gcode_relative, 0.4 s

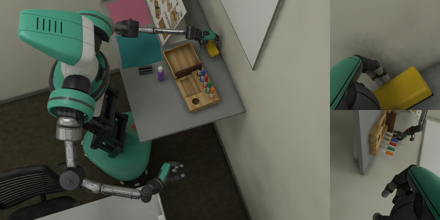R 493 -355 174, 88 22 -42, -24 97 1, 17, tips 15 24 124, 15 69 126, 6 44 74, -10 40 66, -21 39 59. L 591 433 82, 12 7 -99, -84 -52 -14, 46, tips 15 -16 124, 24 -77 125, 6 -77 125, -10 -42 56, -22 -42 51. Base. Camera 522 -734 1761, -8 39 -92, 99 11 -4

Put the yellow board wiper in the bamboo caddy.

T1 G91 G1 X0.0 Y0.0 Z0.0 A0.0 B0.0 C0.0 S17.3
T2 G91 G1 X-24.4 Y-24.7 Z74.7 A-2.4 B0.7 C-1.2 S31.4
T2 M100 (ring) 0.4 -1.7 -0.8
